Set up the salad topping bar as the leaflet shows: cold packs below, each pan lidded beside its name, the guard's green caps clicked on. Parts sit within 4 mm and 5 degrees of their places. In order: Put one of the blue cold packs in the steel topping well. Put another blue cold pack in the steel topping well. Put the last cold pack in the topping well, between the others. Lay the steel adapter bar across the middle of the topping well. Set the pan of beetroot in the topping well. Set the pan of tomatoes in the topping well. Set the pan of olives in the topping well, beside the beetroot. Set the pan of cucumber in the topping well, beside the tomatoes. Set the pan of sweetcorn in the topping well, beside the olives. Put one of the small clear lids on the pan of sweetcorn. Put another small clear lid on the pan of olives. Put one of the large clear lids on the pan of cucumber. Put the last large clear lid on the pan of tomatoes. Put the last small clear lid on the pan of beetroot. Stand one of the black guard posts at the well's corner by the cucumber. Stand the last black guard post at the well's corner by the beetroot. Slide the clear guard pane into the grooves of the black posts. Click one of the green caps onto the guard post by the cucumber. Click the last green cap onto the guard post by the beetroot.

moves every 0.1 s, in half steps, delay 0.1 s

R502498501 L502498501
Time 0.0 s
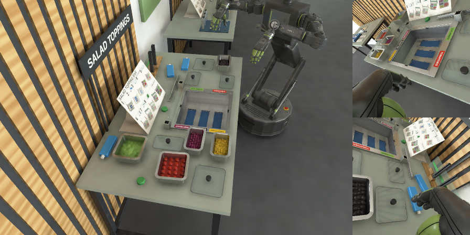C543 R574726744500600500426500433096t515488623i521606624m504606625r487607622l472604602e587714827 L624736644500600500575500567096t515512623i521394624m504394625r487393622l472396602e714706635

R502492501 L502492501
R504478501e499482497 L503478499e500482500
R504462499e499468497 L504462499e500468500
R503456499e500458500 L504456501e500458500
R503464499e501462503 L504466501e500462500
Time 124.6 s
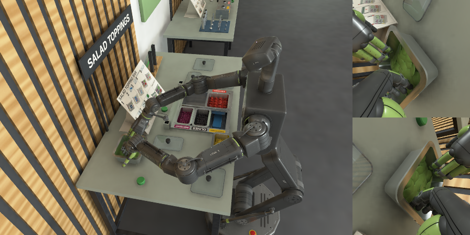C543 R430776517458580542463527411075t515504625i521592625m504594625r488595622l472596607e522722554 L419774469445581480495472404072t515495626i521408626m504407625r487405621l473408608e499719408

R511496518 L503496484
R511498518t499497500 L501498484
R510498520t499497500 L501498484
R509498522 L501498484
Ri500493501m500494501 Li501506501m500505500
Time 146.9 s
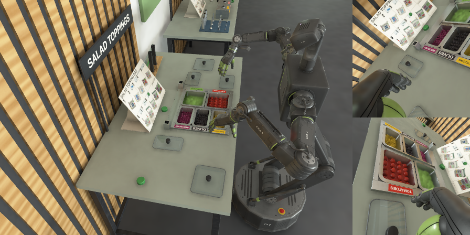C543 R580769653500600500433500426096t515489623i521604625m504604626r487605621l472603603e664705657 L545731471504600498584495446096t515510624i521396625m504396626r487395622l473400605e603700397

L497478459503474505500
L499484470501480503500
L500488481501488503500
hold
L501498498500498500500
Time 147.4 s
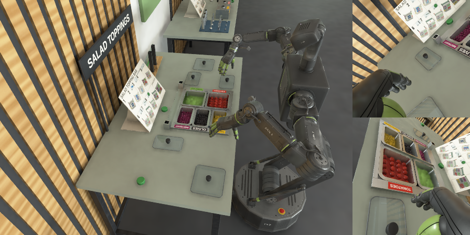C543 R580769654500600500433500426096t515489623i521604625m504604626r487605621l472603603e665705657 L544727463500600501593500462096t515510624i521396625m504396626r487395622l473400605e612699394

hold
hold
hold
hold
R501498496 L499500496
hold
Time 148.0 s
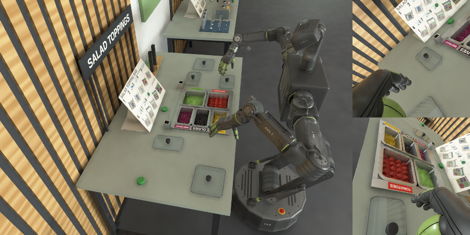C543 R580769654500600500433500426096t515489623i521604625m504604626r487605621l472603603e665705657 L544727463500600500593500463096t515510624i521396625m504396626r487395622l473400605e611699394

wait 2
R500498500
Rr500495501
Rt500499500i501501500m501501500r500470498l501485505
Ri502501500m501502500r501445479l505455501
Rt500499500i502502500m502502500r503444454l507438477
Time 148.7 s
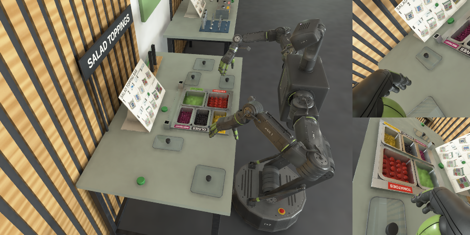C543 R580769654500600500433500426096t515489623i522604625m505604626r487587622l473595607e665705657 L544727462500600500593500463096t515510624i521396625m504396626r487395622l473400605e612699394

Rr502467450l505452453
Rr502488469l503480458
Rr500498490l500500478
Rr501500498l500501492
R503502499t500509502i501490501m500491500r500500495l500501496
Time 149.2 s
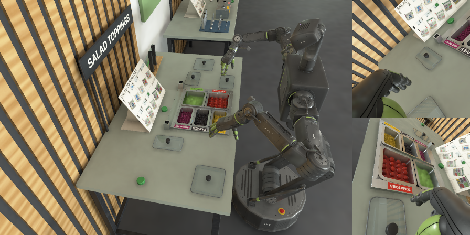C543 R580769654500600500433500426096t515488623i523605625m507606626r490540571l478539563e665705657 L544727462500600500593500463096t515510624i521396625m504396626r487395622l473400605e612699394

R503514497t500511502i501488501m500488500
R503522497500502500500t500512501i500488500r500500497
R501524496t500510499i500491499m500489499
R503526497t500508499i500490499m500489499
R503526497t500510500i500488500m500488500
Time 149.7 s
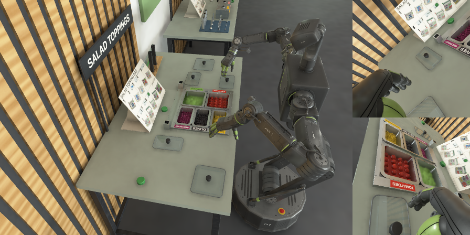C543 R581774654500600500432500427072t515503624i524589625m506591625r490540566l478539560e665706657 L544727462500600500593500463096t515510624i521396625m504396626r487395622l473400605e612699394

R503528497t500513500i500489500m500488500
R501536498i500494500m500495500
R501542498t500503500i500497500m500495500
R501540498t500503500
R501528498i500498500r500500499l500500499
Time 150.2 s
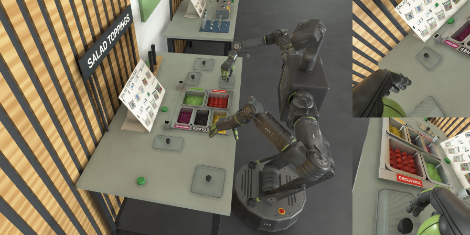C543 R581784653500600499432500427048t515515624i524577625m506578625r490540566l478539560e663709657 L544727462500600500593500463096t515510624i521396625m504396626r487395622l473400605e612699394

R502512501t500501500i500499500
R502502501t500504500i500497500m500497500
Rt499500500i500501500m500499500l501500500
Ri500501500
Rt500505500i500496500m500495500r500500501
Rt500505500i500495500m500495500
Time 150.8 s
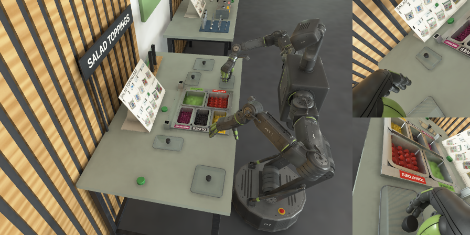C543 R581787653500600500432500427043t515518624i524576625m506575625r490540566l479539559e662710657 L544727462500600500593500463096t515510624i521396625m504396626r487395622l473400605e612699394

Rm500495500
Rt500505500i500496500m500495500
Ri500496500m500495500
Rt500505500i500496500m500495500
Rt500505500i500496500m500495500
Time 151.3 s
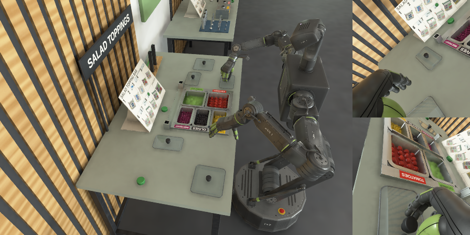C543 R581787653500600500432500426028t515525625i524568625m506567625r490540566l479539559e662710657 L544727462500600500593500463096t515510624i521396625m504396626r487395622l473400605e612699394

Rt500505500i500496500m500495500
Rt500500499i500496500m500500499
Rt500500499i500495500m500500499
Rt500505499i500499500m500497499r500500499
Rt501513498i499498499m500493499r500500498l500500499
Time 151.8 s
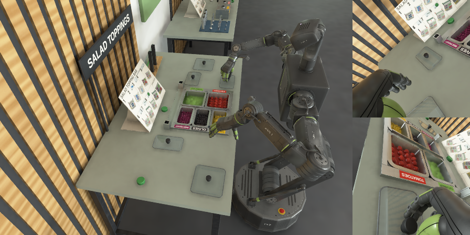C543 R581786653500600500432500426024t515526624i524564626m506566625r490540566l479539559e662710657 L544727462500600500593500463096t515510624i521396625m504396626r487395622l473400605e612699394

Rt501515497i499498499r500500497l500500497
Ri499496499m500493498r500500497
R501492498t501514496i499494498m499492497r500500497
R501476498r500500497l501501498
R499464496r500500497l501501498
